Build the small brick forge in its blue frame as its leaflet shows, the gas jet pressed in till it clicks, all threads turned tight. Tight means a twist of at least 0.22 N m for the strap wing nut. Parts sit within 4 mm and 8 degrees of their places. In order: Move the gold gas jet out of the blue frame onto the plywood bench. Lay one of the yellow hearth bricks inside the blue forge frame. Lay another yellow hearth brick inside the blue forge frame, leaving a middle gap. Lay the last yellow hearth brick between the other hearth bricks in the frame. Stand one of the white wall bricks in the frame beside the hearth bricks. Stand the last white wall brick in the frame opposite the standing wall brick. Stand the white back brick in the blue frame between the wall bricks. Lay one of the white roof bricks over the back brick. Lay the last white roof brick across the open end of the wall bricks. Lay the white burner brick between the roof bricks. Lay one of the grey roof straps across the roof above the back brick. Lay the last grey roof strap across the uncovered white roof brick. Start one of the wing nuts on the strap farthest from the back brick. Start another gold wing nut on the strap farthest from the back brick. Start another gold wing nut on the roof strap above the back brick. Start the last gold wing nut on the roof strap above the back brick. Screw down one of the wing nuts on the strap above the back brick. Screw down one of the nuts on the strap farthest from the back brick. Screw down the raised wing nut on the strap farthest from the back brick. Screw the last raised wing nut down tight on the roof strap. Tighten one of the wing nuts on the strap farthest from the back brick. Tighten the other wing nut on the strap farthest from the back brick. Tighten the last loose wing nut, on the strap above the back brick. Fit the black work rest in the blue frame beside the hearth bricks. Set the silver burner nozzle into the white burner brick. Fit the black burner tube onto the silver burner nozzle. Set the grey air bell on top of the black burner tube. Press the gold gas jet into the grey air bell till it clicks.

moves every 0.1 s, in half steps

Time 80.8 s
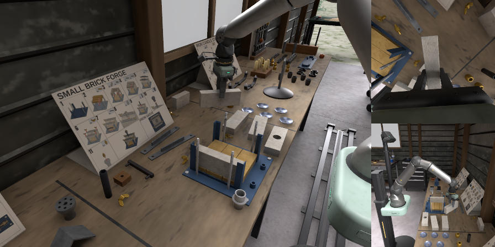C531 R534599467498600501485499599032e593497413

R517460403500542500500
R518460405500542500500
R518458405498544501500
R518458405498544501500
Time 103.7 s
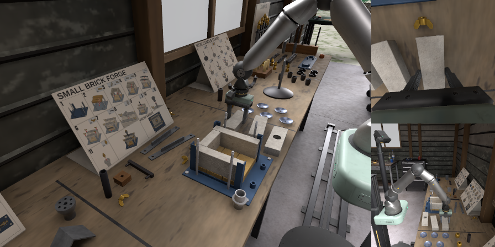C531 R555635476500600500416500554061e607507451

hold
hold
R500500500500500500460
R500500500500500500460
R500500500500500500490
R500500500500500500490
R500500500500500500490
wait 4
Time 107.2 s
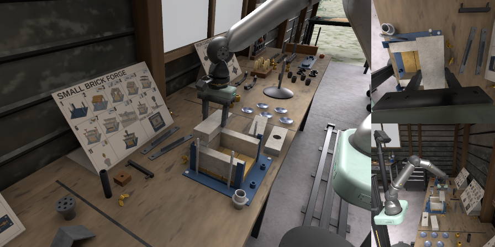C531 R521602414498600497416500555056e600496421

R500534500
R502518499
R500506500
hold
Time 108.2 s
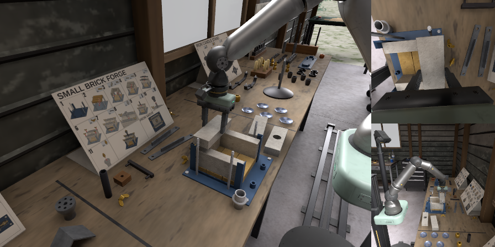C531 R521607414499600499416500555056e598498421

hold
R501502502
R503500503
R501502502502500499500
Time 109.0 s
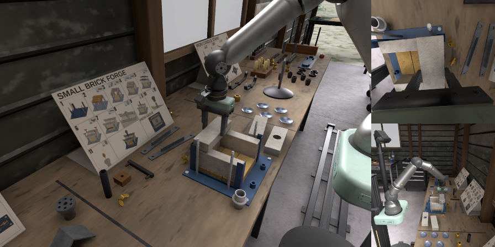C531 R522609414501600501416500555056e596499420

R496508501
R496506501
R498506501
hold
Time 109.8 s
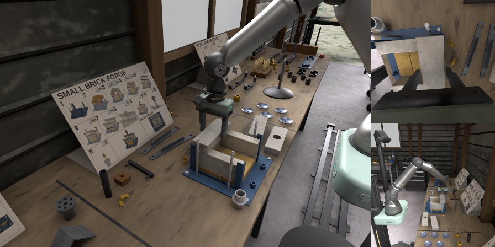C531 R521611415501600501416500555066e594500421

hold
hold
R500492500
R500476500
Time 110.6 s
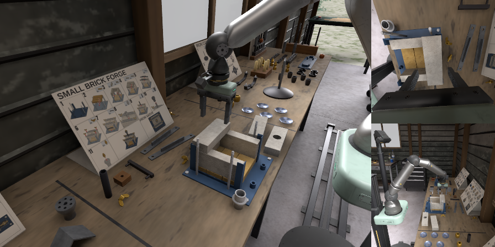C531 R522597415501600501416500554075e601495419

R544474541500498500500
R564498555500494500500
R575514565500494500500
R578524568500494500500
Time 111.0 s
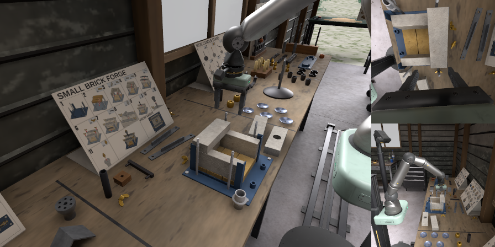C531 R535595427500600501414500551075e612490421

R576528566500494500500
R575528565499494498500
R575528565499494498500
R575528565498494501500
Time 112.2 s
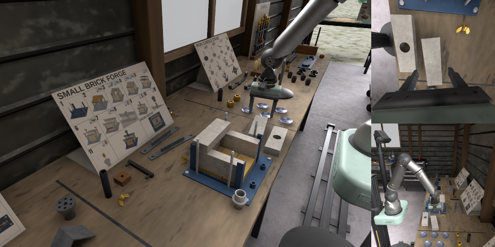C531 R577620463500600500408500540075e625489436

R501514502500500500500
hold
hold
hold
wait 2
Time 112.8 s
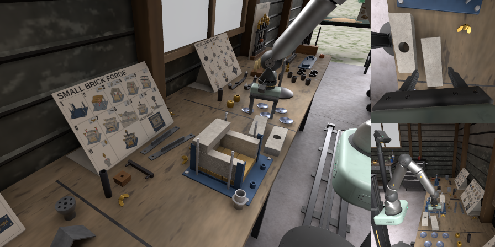C531 R577621463500600500409500541075e625490437

R499510498
R499524498
R500540500
R500548500
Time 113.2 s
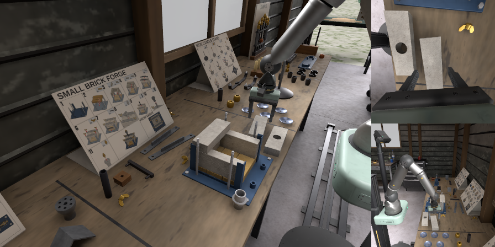C531 R577626463500600500409500541075e622492440

R500546500
R500534500
R500522500
R500512500
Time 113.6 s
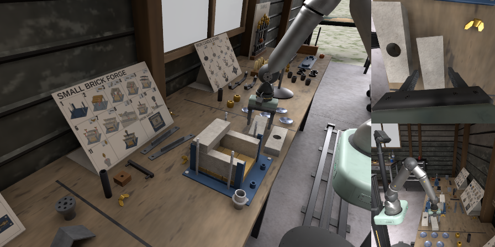C531 R577634463500600500409500541075e617496444

R500506500
R502502499
hold
R500498500500500500486
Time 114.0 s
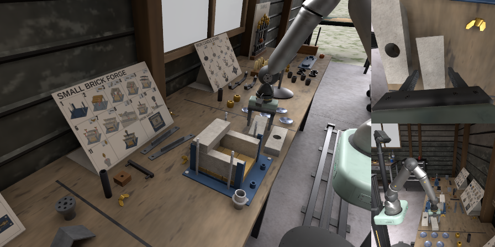C531 R577635463500600500409500541075e616497444

hold
R500500500
hold
R500500500500500500460
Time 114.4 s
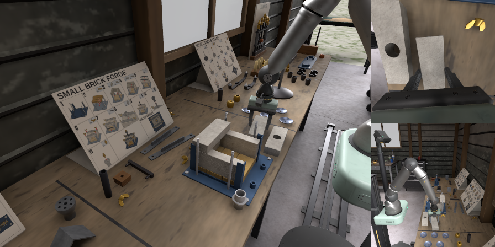C531 R577635463500600500409500541056e616497444

R500500500500500500460
R500500500500500500490
R500500500500500500490
R500500500500500500490
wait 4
R500484500
R500464500
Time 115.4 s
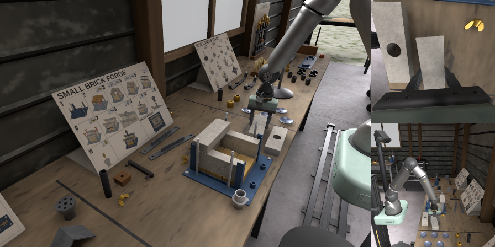C531 R577634463500600500409500541056e617496443

R500434500
R500408500
R500394500
R500394500
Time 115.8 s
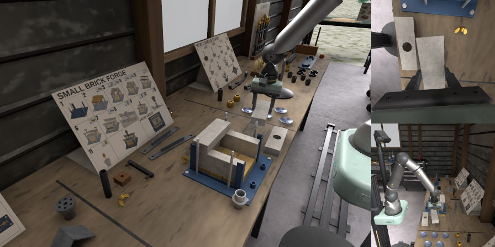C531 R577612463500600500409500541056e628488434

R499400498
R494408490499502498500
R480434465
R467464438500504500500
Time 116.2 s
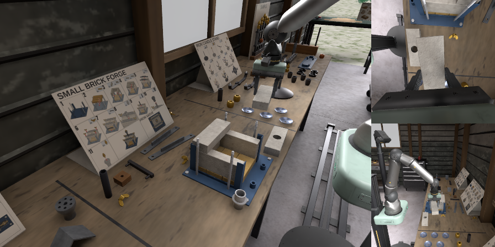C531 R574595457500600500409500542056e636482422

R459484419500506500500
R455492409498506501500
R453494406498506501500
R451494404498508501500
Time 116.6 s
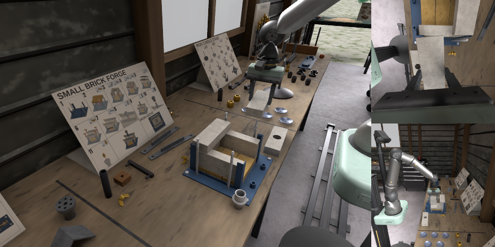C531 R564593437500600499412500547056e634481416

R451494404498508501500
R453492406497506500500
R453492406497506500500
R453494406498506501500
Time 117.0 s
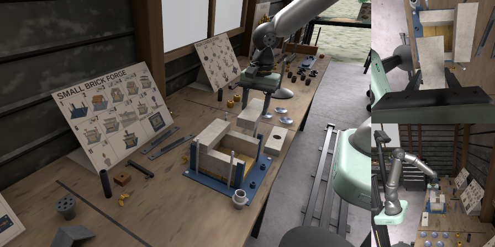C531 R553592416499600498414500551056e629482414

R454496408498506501500
R458500415498506501500
R470524438498504501500
R483548465498502501500
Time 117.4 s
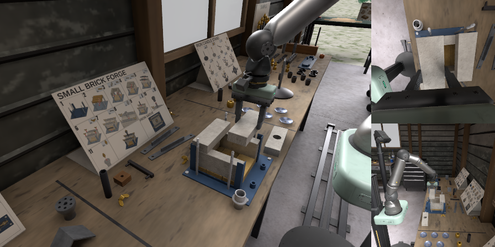C531 R545595400499600498416500554056e620484413

R492556488
R499550498
R502534499
R500520500
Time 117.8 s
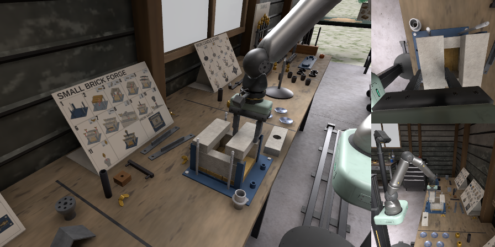C531 R544605399498600497416500555056e613488415

hold
hold
hold
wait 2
R500504500
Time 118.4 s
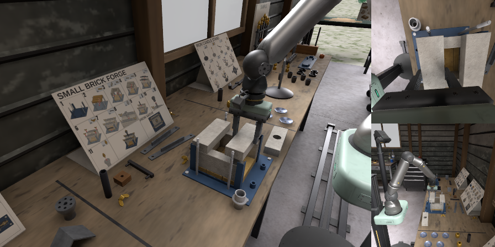C531 R544606399498600497416500555056e612488415

R500508500
R500508500
R500504500
R501502502
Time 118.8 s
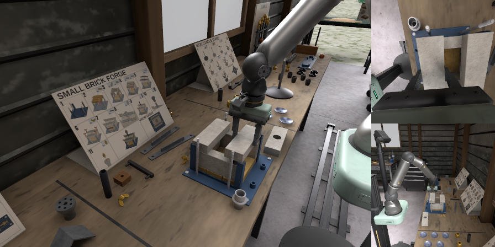C531 R544608399498600497416500555056e611489415

R503502503
R503502503502500499500
R500502500503500497500
R500506500504500499500
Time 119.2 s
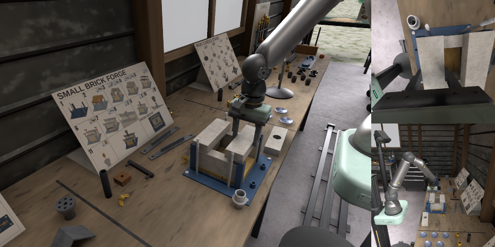C531 R545608399499600498416500555056e611489415

R500508497504500499500
R502508496502500499500
R503508497
R504506499
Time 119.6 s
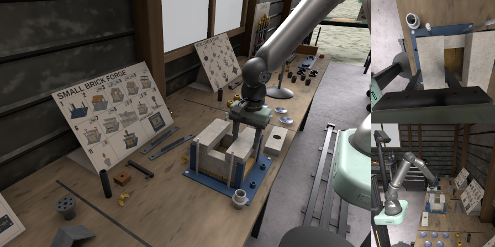C531 R545611399500600500416500555056e609490415

R502506499
hold
hold
R502502499500500500510
hold
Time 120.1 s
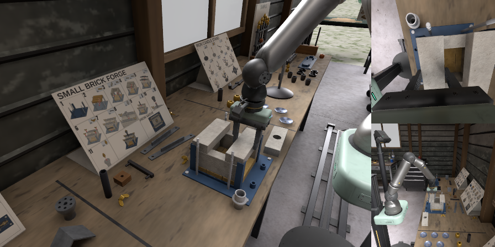C531 R545611399500600500416500555058e609490415

hold
hold
R498498501
R498484501
R500470500
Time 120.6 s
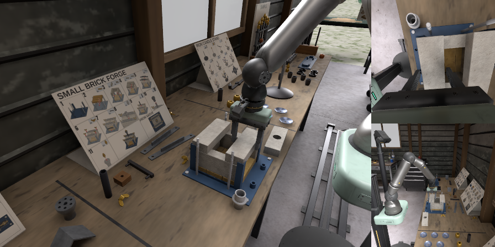C531 R545610399500600500416500555066e609489415

R502460499
R503458503500500500509
R519468518
R537480537500498500500
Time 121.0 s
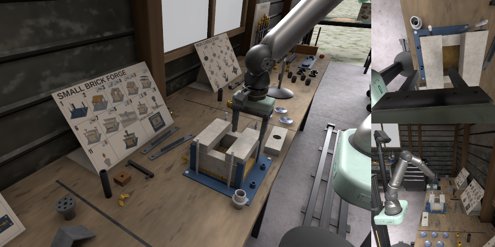C531 R547602400500600500416500555075e616486413

R559488555
R572492567500498500500
R576494572500496500500
R573496572
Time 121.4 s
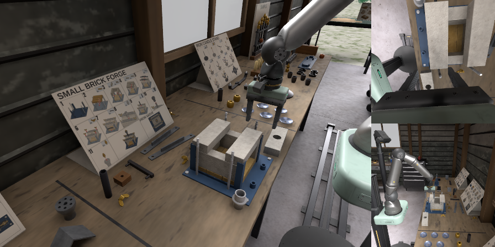C531 R562600414499600500415500553075e630481412

R576498572502496499500
R576502572
R575512570499498498500
R569526567499496498500
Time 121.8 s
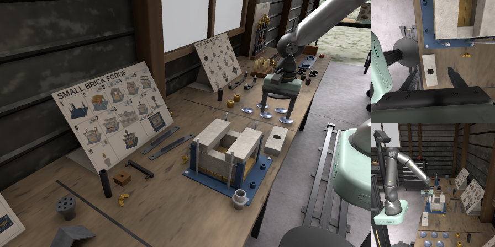C531 R576600428499600500414500551075e640479408

R557550556
R545568543
R527568525
R511554509
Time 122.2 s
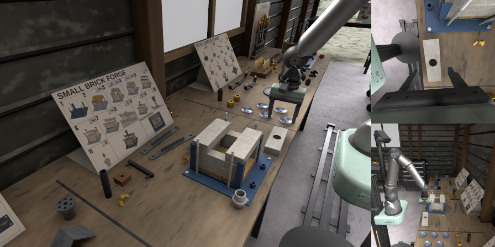C531 R588613440500600499413500550075e635481417

R501534502
R500520500
hold
hold
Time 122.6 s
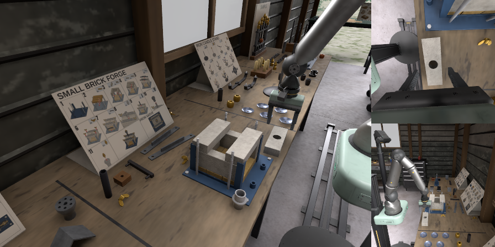C531 R589619440500600499413500550075e632483421

hold
hold
hold
R500512500
R500524500
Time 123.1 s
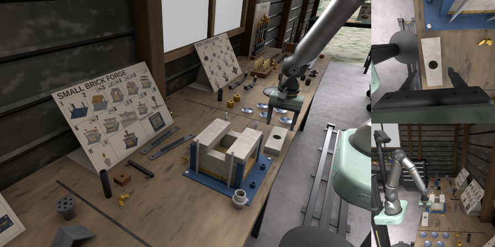C531 R589621440500600499413500550075e631483422

R500540500
R500548500501498502500
R500544500
R500534500
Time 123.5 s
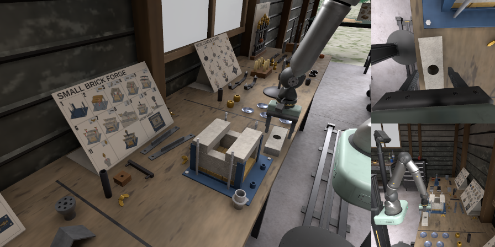C531 R589630440500600500413500549075e623487428

R500522500
R500512500
hold
hold
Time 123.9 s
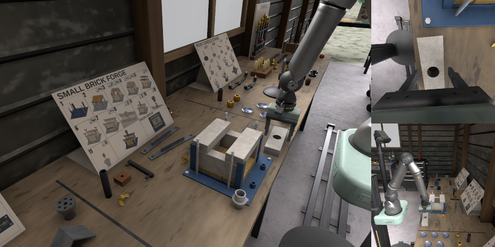C531 R589632440499600500413500549075e619489430

R500500500502500499486
hold
hold
hold
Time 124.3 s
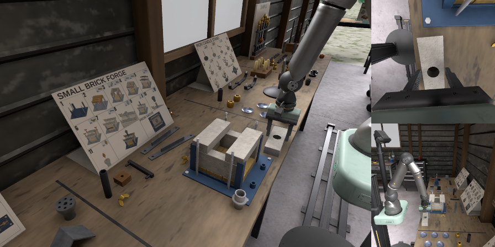C531 R589632440500600501413500549061e619489429

R500500500500500500460
R500500500500500500460
R500500500500500500490
R500500500500500500490
R500500500500500500490
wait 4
R500484500
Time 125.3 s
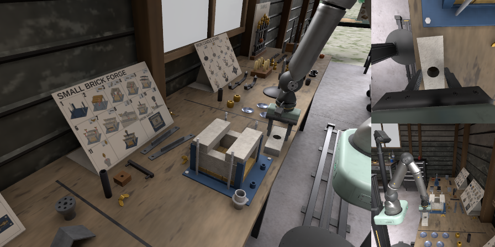C531 R589632440500600501413500549056e619489429

R500462500
R500432500
R500408500
R500396500
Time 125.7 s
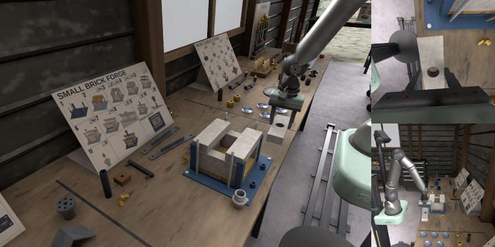C531 R589615440500600501413500549056e632482421

R497394500
R496398498
R488408492
R462436478500502503500
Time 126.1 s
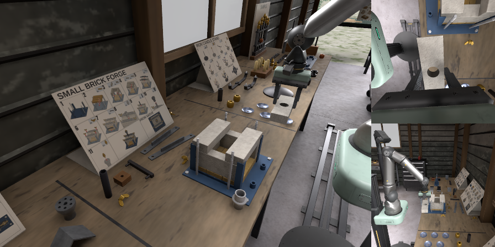C531 R586594438500600501413499550056e646478403

R436466463501502504500
R418484452503502503500
R410492446503504503500
R407496445502504506500
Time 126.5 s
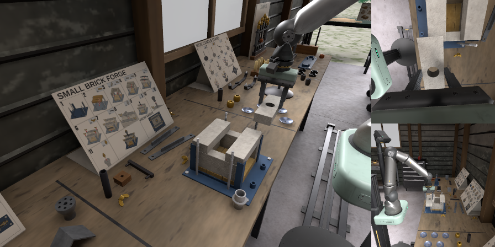C531 R568591427497600503414496552056e641479405

R407494445502502506500
R408494443502502506500
R408494443502502506500
R409494444501502504500
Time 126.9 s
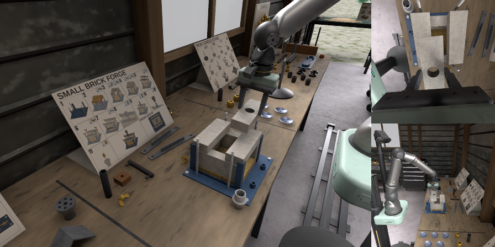C531 R548590415494600505416492553056e629482412

R412496447501502504500
R428506457501502504500
R450516470501502504500
R474532485
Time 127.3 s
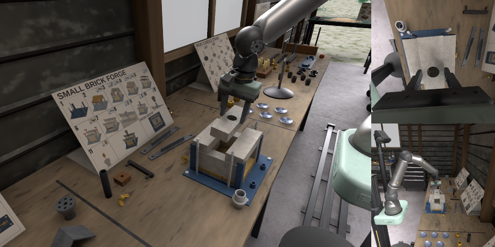C531 R533592406491599506417489554056e616486415

R493542498
R501534502
R503518500
R502508499
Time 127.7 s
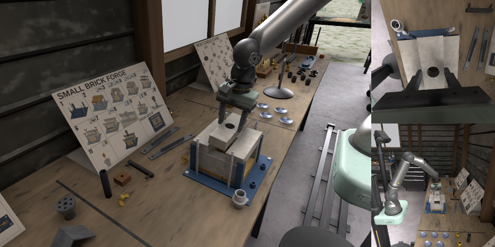C531 R533599406491599506417489554056e611489416

hold
hold
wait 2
R500502500
R500506500
